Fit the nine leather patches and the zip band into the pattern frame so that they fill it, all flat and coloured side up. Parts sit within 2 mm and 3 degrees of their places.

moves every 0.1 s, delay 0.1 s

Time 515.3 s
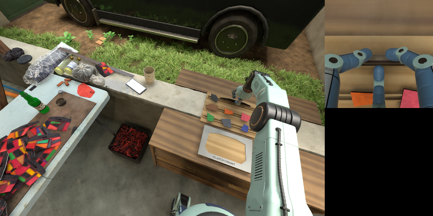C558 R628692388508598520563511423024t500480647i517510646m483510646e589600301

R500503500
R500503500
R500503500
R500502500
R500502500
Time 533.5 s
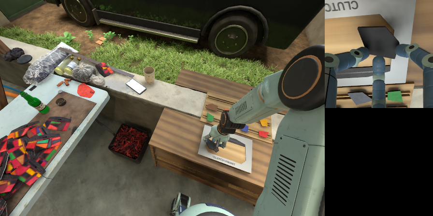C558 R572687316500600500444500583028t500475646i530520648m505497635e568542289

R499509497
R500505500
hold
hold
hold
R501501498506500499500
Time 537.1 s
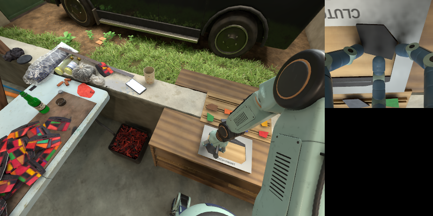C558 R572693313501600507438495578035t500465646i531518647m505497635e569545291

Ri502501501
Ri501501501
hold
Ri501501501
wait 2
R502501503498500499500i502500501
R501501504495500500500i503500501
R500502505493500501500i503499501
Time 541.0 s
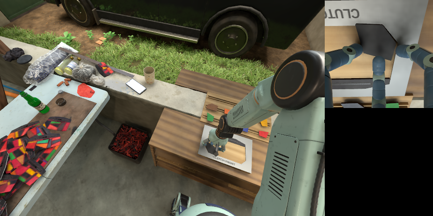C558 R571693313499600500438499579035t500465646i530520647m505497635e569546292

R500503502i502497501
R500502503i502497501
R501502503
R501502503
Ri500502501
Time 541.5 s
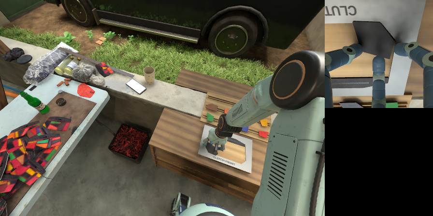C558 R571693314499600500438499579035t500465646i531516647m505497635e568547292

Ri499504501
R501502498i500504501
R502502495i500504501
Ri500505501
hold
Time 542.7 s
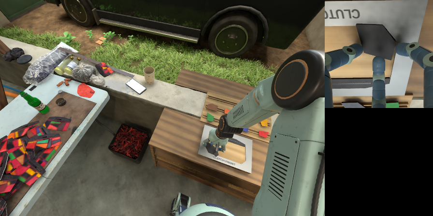C558 R571693313500600500438500578036t500465646i532518648m505497635e568546291

R501497497498486500500i500501499
R501499495498478501500
R502500493498470502500t500501500i500501499
R502501492497465502500
R502501492497463502500
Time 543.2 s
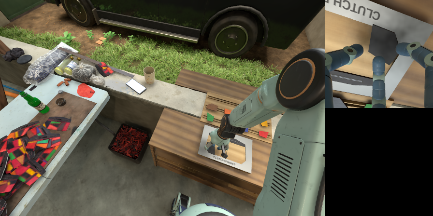C558 R572691311498600497416500554036t500466646i532518647m505497635e569545290

R502501493497466503500
R502501494498472503500
R501501495499479502500
R500502497499487501500
R500504499499494500500
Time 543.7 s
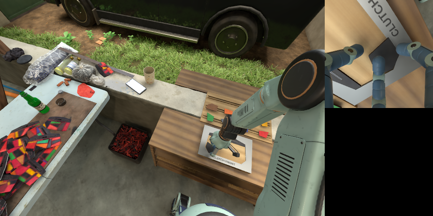C558 R573692307496600491400496497036t500466646i533519647m505497635e571545290

R500504500
R500502500500499500500
hold
hold
R500501501
R501502502
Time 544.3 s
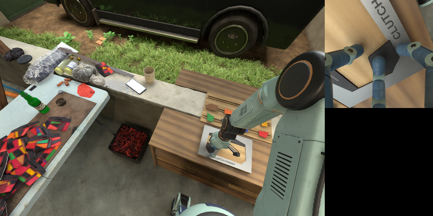C558 R573693306497599490400496493036t500466646i533519647m505497635e571546291

R501502502
R501501502
R501500503
R501500503
R501500503
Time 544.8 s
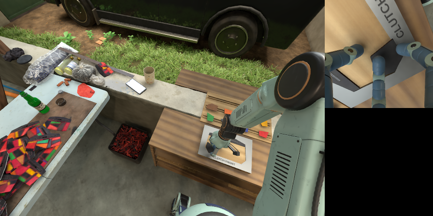C558 R573694308497599491400496493036t500466646i533519647m505497635e571547292

R501500502
hold
hold
R500500501
R501500502
R501500502
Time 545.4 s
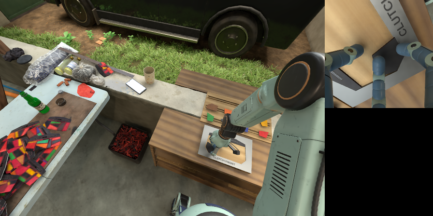C558 R574694309497599491400496493036t500466646i533519647m505497635e571547292

R501500502
hold
hold
hold
R496500497
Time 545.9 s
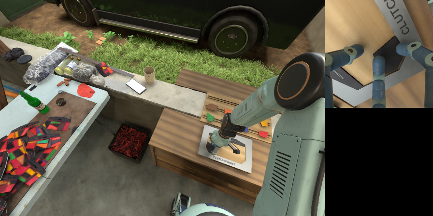C558 R574694310497599491400496493036t500466646i533519647m505497635e571548292

R492500494
R489500493
R489500494
R491500496
R492500499
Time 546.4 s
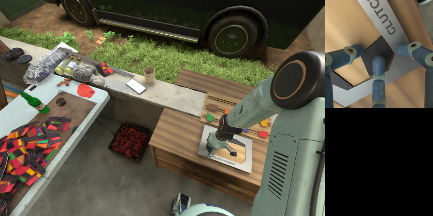C558 R569694307497599491400496494036t500466646i533519647m505497635e569547292

R494500500
R496500500
R497500501
R498500501
R499500500
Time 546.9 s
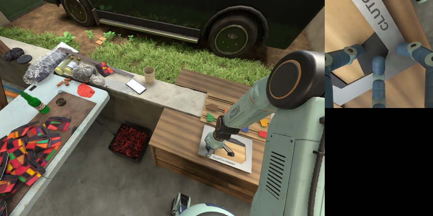C558 R567694307497599491400496493036t500466646i533519647m505497635e567547292

hold
R501500500
R503500500
hold
hold
hold
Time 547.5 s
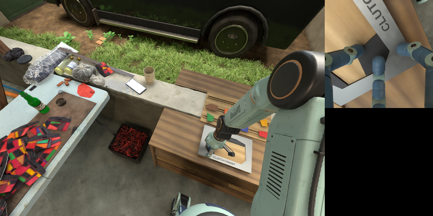C558 R567694307497599491400496493036t500466646i533519647m505497635e567547292

R498500501
R497500502
R497500501
R497500500
hold
Rt500501500
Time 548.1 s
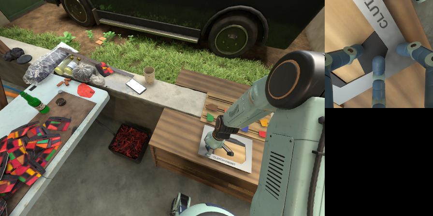C558 R566694307497599490400496493036t500465647i533519647m505497635e566547293

R502500500t500503500
R503500499t500504500
R502500499t500502500
Rt500499500
Rt500498500
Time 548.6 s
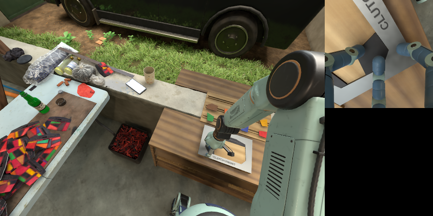C558 R567694307497599491400496493034t500468647i533519647m505497635e567547292

hold
Ri496498500m484510508
R501497500m470518511
R502493501m469518510
R507488503
R514485507501501500500
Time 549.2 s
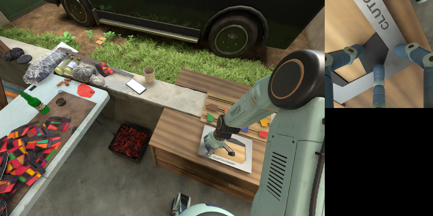C558 R567692307497599491400496493044t500466647i529517647m482511645e567545291

R525486512501502500500
R535488517501502499500m498501500
R544493522502502499500
R552497526502503499500
R555500527502503498500
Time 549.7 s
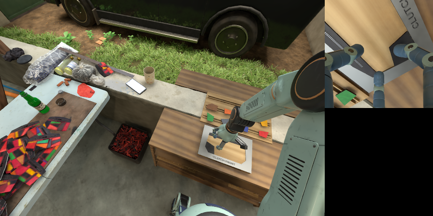C558 R583685315497600493400497496051t500466647i529517647m472517647e575543287

R556500528503503498500
R557500528503504498500
R555500527503504498500
R550504525
R541509520502502499500
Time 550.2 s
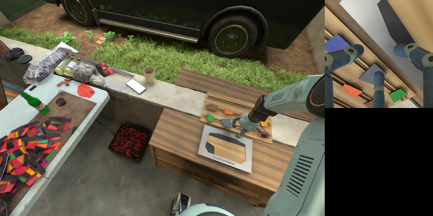C558 R614685330499600498400499503051t500466647i529517647m471517647e590552287

R530513515502502499500
R520515510
R510513505501501499500
R503509502
R500505501
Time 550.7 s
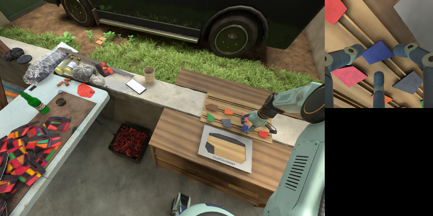C558 R629692337499600499400499506051t500466647i529517647m471517647e597564290

hold
hold
hold
R499505500t500512500i489494500m511494500
R499508500
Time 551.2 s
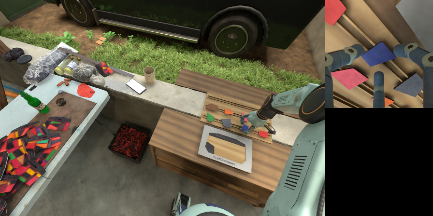C558 R629693338500600500400500506051t500466647i529517647m471517647e597565290

R499506500t500512500i490494500m511494500
Rt500504499i495497498m505497498
R500501499t500505498i494496497m506496497
Rt500505498i493496497m506496497
Rt500504499i496497499m504497499
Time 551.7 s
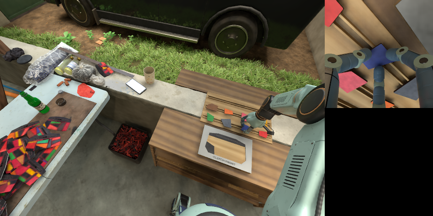C558 R629695338500600500400500506026t500479646i518510646m482511646e598566291

Ri495497499m505497499
R500501500i495497498m505496498
Rm506496498
Rt500504498m506496497
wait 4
R500497500
R499493499
R497488493500499500500
R494484487500498500500
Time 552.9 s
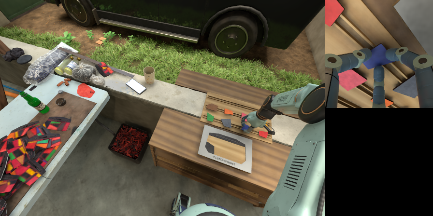C558 R628693337500600500400500506026t500479646i517510646m482511647e597565290

R490484477500496500500
R486486468500494500500
R481490458500493500500
R478494453499492500500
R479500454499492500500
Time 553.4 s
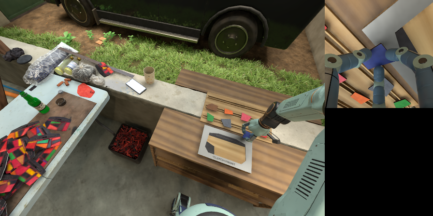C558 R620686320500600501400500495026t500479646i517510646m482511647e595551284

R483506461499493500500
R488511472499494500500
R491513481
R495512490500499501500
R498509496500499501500
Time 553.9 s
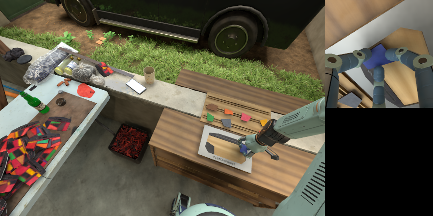C558 R613691303500600500401500485025t500479646i517510646m482511647e594546280

R500505500
hold
R500500500
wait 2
R500501501
R499502501500501499500
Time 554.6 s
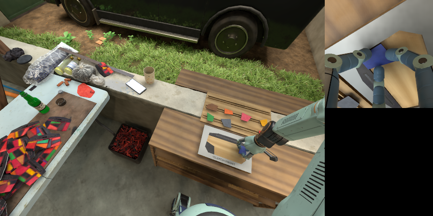C558 R612692303499600500401499484025t500479646i517510646m482511647e595547281

R499503500
R499502500
R500502501
hold
hold
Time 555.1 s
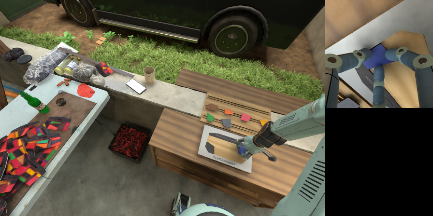C558 R612694303500600500401500485025t500479646i517510646m482511647e595548282

hold
Rt500498500i501501500m499501500
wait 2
Rt500498500i502501500m498501500
Rt500497500i502501500
Rt500497500i502501500
Rt500496501i502501501m498501500
hold
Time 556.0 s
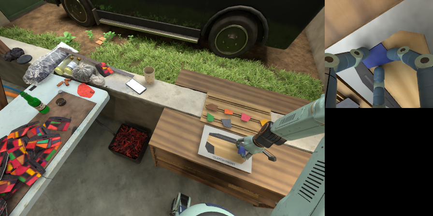C558 R612694303500600500401500485032t500474646i520512646m480512647e595548282

Rt500498500m498501500
Rt500497500i501500500m498501500
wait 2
R500497500t500496500i507504500m494503500
R499492501t500487500i516509500m486508500
R498488506500501501500
R495486514500502501500t500491500
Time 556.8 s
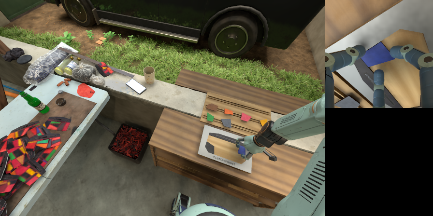C558 R612693303500600500401500485043t500469647i524514647m475515647e594547281

R492486525500503500500
R489488535500504500500
R485493545500505500500
R482497552500506500500
R482500555500506500500
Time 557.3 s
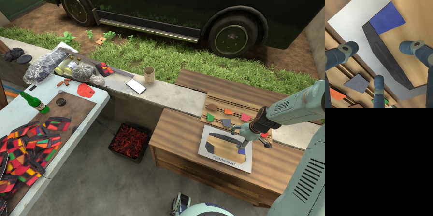C558 R607686319500600500400500492069t500458647i537521647m464521647e587546284

R481500558501507500500
R481499558501507501500
R481499556501506501500
R482500556501506500500
R482501554501506500500
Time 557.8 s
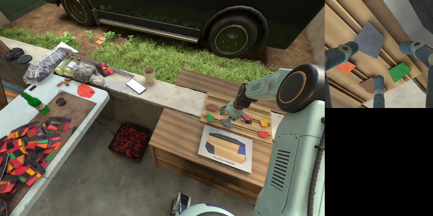C558 R598685347500600499400500503069t500458647i537521647m464521647e579558296

R484505549501506500500
R487509541501505500500
R490513530501504500500
R493515520
R497513511501501500500
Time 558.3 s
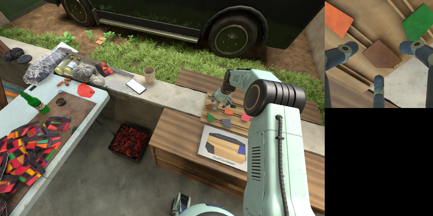C558 R589689375500600499401500515069t500458647i537521647m463521647e573578305

R499509504
R500505501
hold
hold
hold
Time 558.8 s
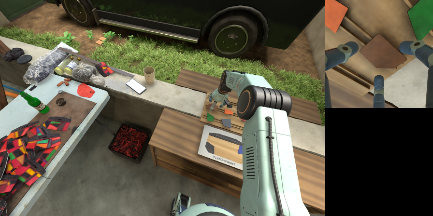C558 R588693378500600500401500516069t500458647i537521647m463521647e572584306

R500504500t500512500i489494500m510494500
R500508499500501500500
R500506499t500512500i489494500m510494500
R500502500t500503499i495497499m505497499
Rt500505499i493496498m507496498
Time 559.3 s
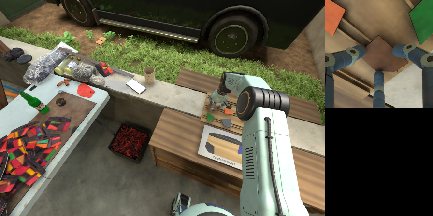C558 R589695377500600500401500516046t500470647i527515647m473516647e572585306

Rt500505499i493496498m507496498
hold
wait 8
R500497500
R500493499500501500500
R501488495500505500500
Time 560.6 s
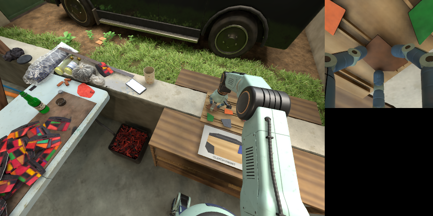C558 R588694377500600500401500517044t500472647i526514647m474515647e572585306

R502485489500511500500
R504485482500518501500
R505488475500526501500
R506492467500534500500
R507496461499539500500
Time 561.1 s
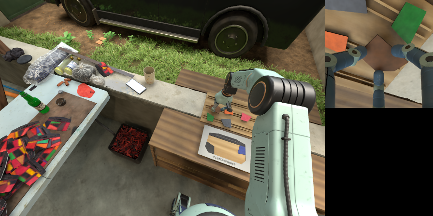C558 R590688370500600501410500543043t500471647i526514647m474515647e574572303

R508498457499542501500
R509498457500543501500
R508498457500544501500
R508498458499544500500
R508499458499544500500
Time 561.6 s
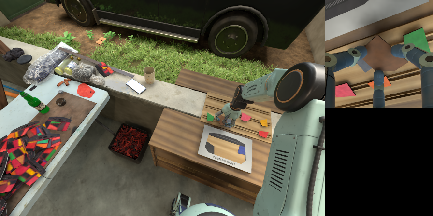C558 R594686345500600501475499597043t500472647i526514647m474515647e577555295

R508499457499544501500
R508498457499543501500
R509498457500543500500
R508499457500543500500
R508499457499544501500
